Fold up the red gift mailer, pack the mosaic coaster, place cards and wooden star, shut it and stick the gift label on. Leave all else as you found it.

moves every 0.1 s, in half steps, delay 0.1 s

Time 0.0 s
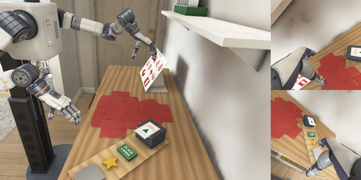C528 R432617392500600500600500499096t515488623i521606624m504606625r487607622l472604602e329589384 L515573478500600500400500501096t515512623i521394624m504394625r487393622l472396602e459555551

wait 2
Li501500500r500511501l500502501
Li502500500m501500500r500542494l502524507
Li502500500m502500500r502563467l506554496
Lr503550448l507560468
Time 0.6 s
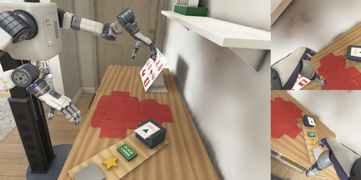C528 R432617392500600500600500499096t515488623i521606624m504606625r487607622l472604602e329589384 L515573478500600500400500501096t515512623i523395624m505394625r487424620l473412608e459555551

Ll505538455
Ll501511465
Ll500500486
Lr500500498l500498495
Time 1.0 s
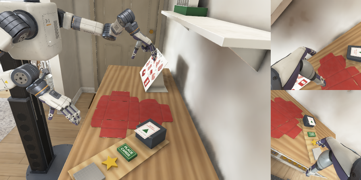C528 R432617392500600500600500499096t515488623i521606624m504606625r487607622l472604602e329589384 L515573478500600500400500501096t515512623i523394624m506394625r490461571l478462564e459555551

Lr500499496l501499497
Ri501500500r500489501l500498501 Lr500499496
Ri502500500m501500500r500458494l502476507 Lr500500498l500500499
Ri502500500m502500500r502437467l506446496 Lr500500499
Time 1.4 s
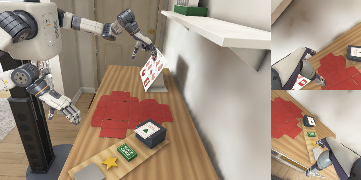C528 R432617392500600500600500499096t515488623i522605624m504606625r487599622l472602603e329589384 L515573478500600500400500501096t515512623i523394624m506394625r490460567l479461560e459555551

Rm502500500r503450448l507440468
Rl505462455
Rl501489465
Rl500500486
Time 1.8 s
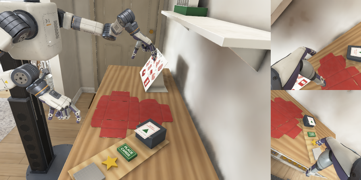C528 R432617392500600500600500499096t515488623i523606624m506606625r490539572l479537570e329589384 L515573478500600500400500501096t515512623i523394624m506394625r490460566l479461560e459555551

Rr500501495l500501494
hold
R504502505
R508506513502498501500
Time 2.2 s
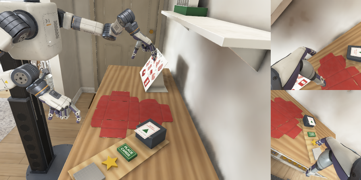C528 R432617392500600500600500499096t515488623i523606624m506606625r490540567l478539560e329589384 L515573478500600500400500501096t515512623i523394624m506394625r490460566l479461560e459555551

R514510522502496501500
R518512530503494502500
R524516539504492501500
R528518548506492502500
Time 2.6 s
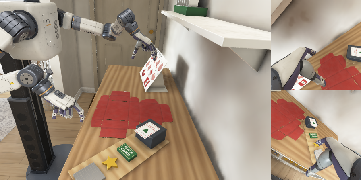C528 R435619397499600502600501502096t515488623i523606624m506606625r490540566l479539560e332591383 L515573478500600500400500501096t515512623i523394624m506394625r490460566l479461560e459555551

R530522555503490502500
R530522562502488504500e550520483
R531522568502486504500e557516481
R529522571501486503500e560516480
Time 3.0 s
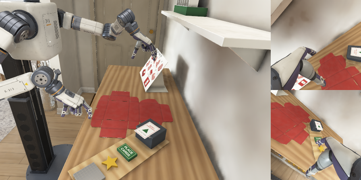C528 R441623408497600504600503509096t515488623i523606624m506606625r490540566l479539560e340595381 L515573478500600500400500501096t515512623i523394624m506394625r490460566l479461560e459555551

R528522573498484503500e564516481
R523524572496484502500e567512480
R520522570495484504500e570508480
R514524568492484504500e570504480
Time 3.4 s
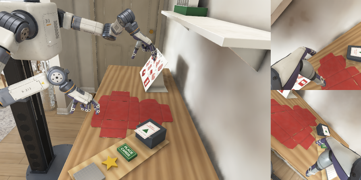C528 R445628422494600501598505519096t515488623i523606624m506606625r490540566l478539560e353598377 L515573478500600500400500501096t515512623i523394624m506394625r490460566l479461560e459555551

R510524560489484502500e571500481
R505526552486484500500e568494479
R501526544483484500500e566490478
R500526536483486500500e565486479
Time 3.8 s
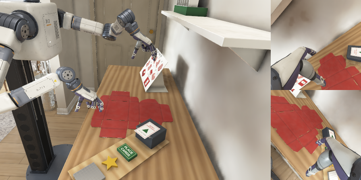C528 R447633433493599492595509529096t515488623i523606624m506606625r490540566l479539560e367599373 L515574478500600500400500501096t515512623i523394624m506394625r490460566l479461560e459555551

R496526527481488499500e560484480
R494526515481488499500e554480481
R493524507482490498500e550478481
R492524502482490498500e547476481
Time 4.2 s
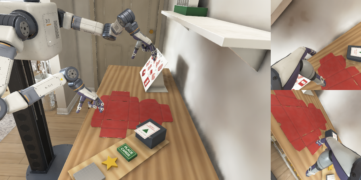C528 R446638437495597478592513536096t515488623i523606624m506606625r490540566l479539560e379596370 L515573478500600500400500501096t515512623i523394624m506394625r490460566l479461560e459555551

R492522497482492498500e540478484
R493518493483494496500e535478488
R494516491486496495500e528482488
R495514489488496497500e524484490
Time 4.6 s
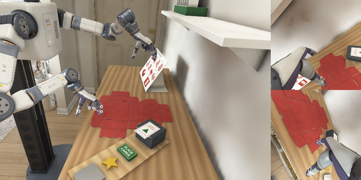C528 R445642435499594467591514539096t515488623i523606624m506606625r490540566l479539560e387591367 L515573478500600500400500501096t515512623i523394624m506394625r490460566l479461560e459554551

R496512488489496498500e518486491
R497508491491496499500e515488493
R497506493e509492497
Re506494499
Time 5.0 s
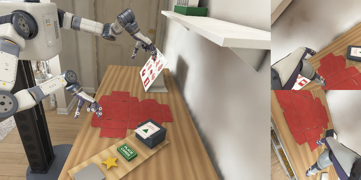C528 R444644433502592461590516540096t515488623i523606624m506606625r490540566l479539560e391589365 L515573478500600500400500501096t515512623i523394624m506394625r490460566l479461560e459555551

R498502499498500499500
hold
hold
hold
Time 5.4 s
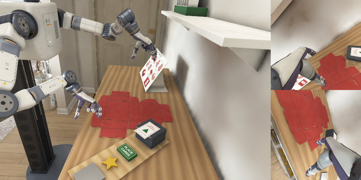C528 R444644433502592460590515540096t515488623i523606624m506606625r490540566l479539560e391588365 L515573478500600500400500501096t515512623i523394624m506394625r490460566l479461560e459555551

R500506500 L488532528506502502500
R499512497 L476566559511506502500
R498516499 L467590579514508505500
R500516500 L468588582512508503500
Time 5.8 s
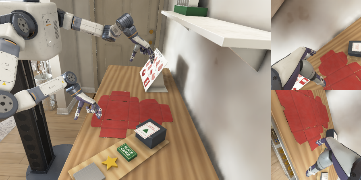C528 R444645432502592460590515540096t515488623i523606624m506606625r490540566l479539560e391588365 L512581485499600505400499503096t515512623i523394624m506394625r490460566l479461560e458558556

R500518500 L467588579514506505500
R499518497 L468588575514506505500e466532571
R499516497 L469586573514508505500
R501516498 L468586575514508505500
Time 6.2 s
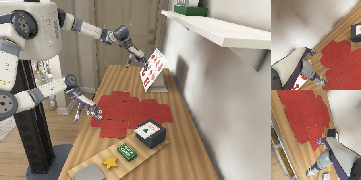C528 R444649432502592460590515540096t515488623i523606624m506606625r490540566l479539560e390589365 L505599501497599513400496507096t515512623i523394624m506394625r490460566l479461560e451567570

R500516500 L467588579514508505500
R499516502 L467588579514506505500
R497516501 L468588578514506505500
R498516499 L467588577514508505500
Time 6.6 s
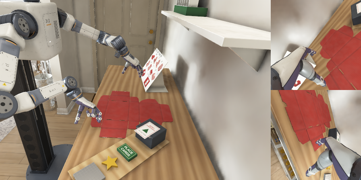C528 R444652432502592460590515540096t515488623i523606624m506606625r490540566l478539560e390589366 L499615516495597523401492512096t515512623i523394624m506394625r490460566l479461560e443572583

R501516498 L467588577515508503500e455510554
R500516500 L467586577515508503500
R500516500 L467588577514506505500
R500514500 L469588573514506505500
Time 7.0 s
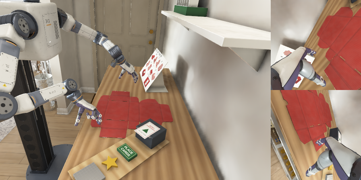C528 R444655432502592460590515540096t515488623i523606624m506606625r490540566l479539560e389590366 L492632532494594533402488516096t515512623i523394624m506394625r490460566l479461560e434575593

R500514500 L474590562512506503500
R500516500 L480592547509506501500
R500516500 L489592526
R501514498 L495586511e493526485
